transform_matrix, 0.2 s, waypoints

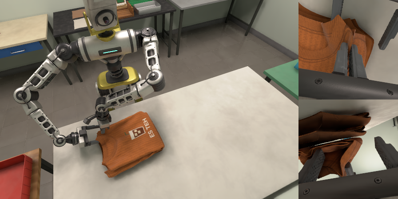R 346 -181 59, -14 92 -38, -99 -16 0, 90. L 360 -153 99, 11 -26 -96, -98 -18 -7, 5. Base. Camera 862 19 912, -61 14 -78, 27 96 -4
right matrix: 0.060 -0.988 -0.144 0.346 -0.371 -0.155 0.916 -0.181 -0.927 -0.001 -0.375 0.059; gripper: 0.090
left matrix: 0.155 -0.982 0.111 0.360 -0.950 -0.179 -0.257 -0.153 0.272 -0.065 -0.960 0.099; gripper: 0.005
base: 0.000 0.000 0.000

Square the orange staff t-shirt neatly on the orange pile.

right matrix: 0.043 -0.988 -0.147 0.346 -0.373 -0.153 0.915 -0.181 -0.927 0.015 -0.376 0.058; gripper: 0.091
left matrix: 0.152 -0.980 0.125 0.356 -0.955 -0.178 -0.236 -0.155 0.254 -0.083 -0.964 0.090; gripper: 0.003
base: -0.001 0.000 0.000
